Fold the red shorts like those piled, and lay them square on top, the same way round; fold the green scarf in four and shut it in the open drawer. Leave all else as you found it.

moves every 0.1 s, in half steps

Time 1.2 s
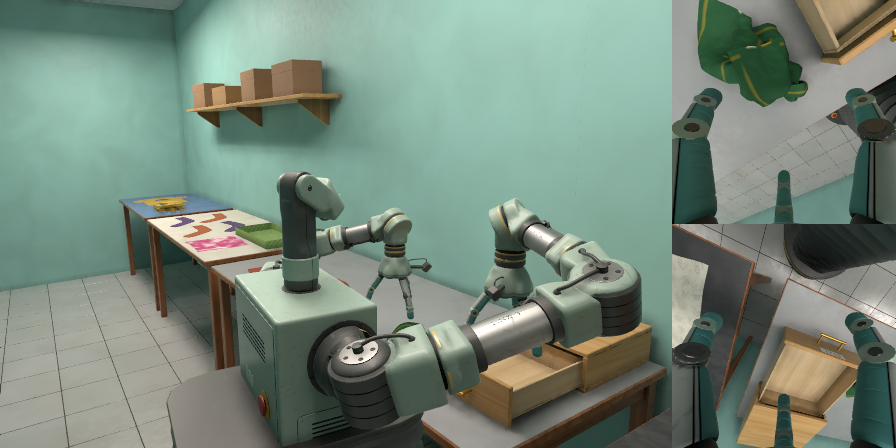C512 R580612493500600500460500591142t500418647i571541647m429541647e590567425 L534632592500600500541500409142t500582647i571459647m429459647e467592605

R498498496t500501500i499500500m501500500 L498496498t500499500i499501500m501500500
R500496496t500503501i496498502m504498502 L500494496500496500500
R500492494500498500500t500501500i499500500m501500500 L500488494500488500500
R501486492500496500500t500502501i497498501m503498501 L499480490500476500500t500497501i497502501m503502501
R503480488500494500500t500508502i489493503m511493503 L497470486500464500500t500491503i489506504m511507504
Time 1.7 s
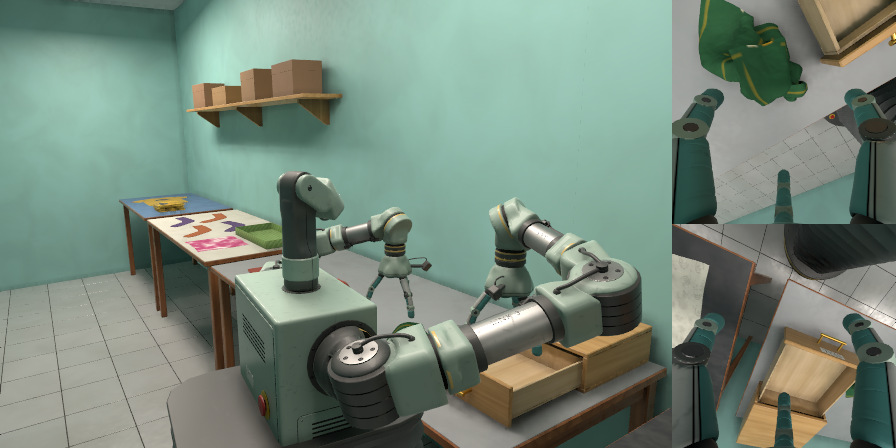C512 R580611493500600500459500591142t500420647i568540648m432540648e590567424 L534631592500600500545500411142t500581647i570460647m430459647e468592605

R505478486500492500500t500502500i499499500m501499500 L497464482500456500500t500497501i496502501m503502501
R505476484500492500500t500512503i485491504m515491504 L497462482500452500500t500489503i484509504m515509504
R505476484500490500500t500499498i503502497m497502497 L497462482500450500500t500501498i502499498m498499498
R505474484500490500500t500505501i494497501m506497501 L497462482500448500500t500500498i502499498m498499498e512476497
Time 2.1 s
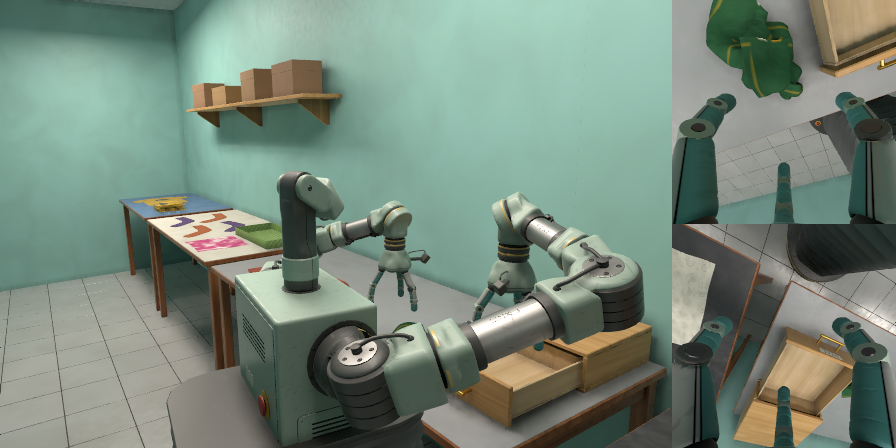C512 R581609491500600500456500590124t500428649i560534650m440534650e590564423 L534627590500600499563500422124t500572649i559466650m440465650e469590605

R505474484502490500500t500513501i483490501m517490501 L497460482502448500500t500502497i505497496m495497496e510472497
R505474484502492500500t500500499i502501499m498501499 L497460482502448500500t500499500i500500499m500500499e508472497
R505476484500492500500t500508500i492495500m508495500 L497460482500448500500t500486502i483509502m517510502e508474497
R505474486500492500500t500494497i510506496m490506496 L497460482500448500500t500495501i496502501m503502501e510470495
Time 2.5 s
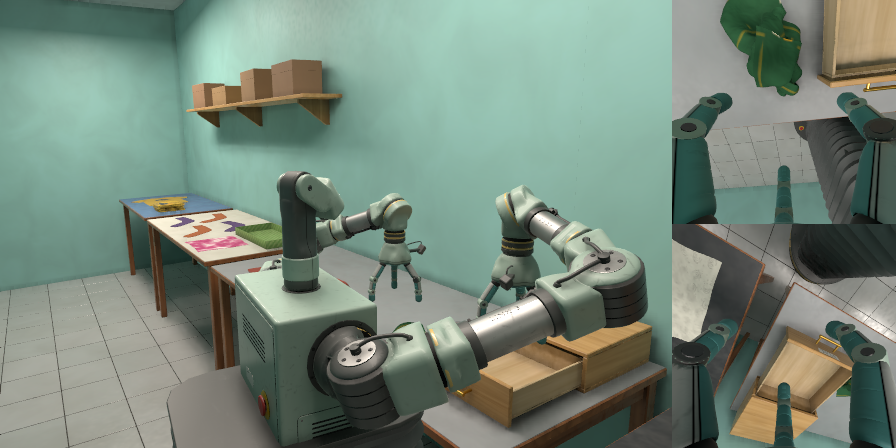C512 R582605489500600500451500587110t500434649i553531650m447531650e589562420 L534621588500600500582500442129t500573647i562464647m437464647e470586604

R505474486500490500500t500502499i501501499m499501499 L497460482500450500500t500488501i487507502m512507502e508468495
R505474486500490500500t500512499i488493499m512493499 L497462482500450500500t500503498i505497498m496497498e508470495
R505474484500490500500t500502499i502501499m498501499 L497460482500450500500t500502498i504498498m498499498e510472495
R505476484500492500500t500505499i498499499m502499499 L496462480500448500500t500500499i498501499m502501499e510474495
